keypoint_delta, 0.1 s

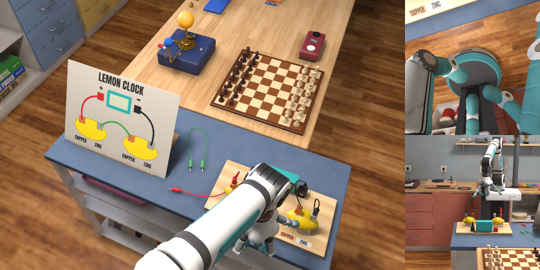R 119 811 311, 0 100 0, -7 0 -100, 28, tips 0 -22 133, 110 -35 132, 13 18 133, -13 18 133, -113 -37 129. Base. Camera 1008, 0 79 61, 100 0 0

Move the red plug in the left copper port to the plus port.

R500501502499500494500499503t500500500i503499497m500500500r500500500l500500500 B539524500
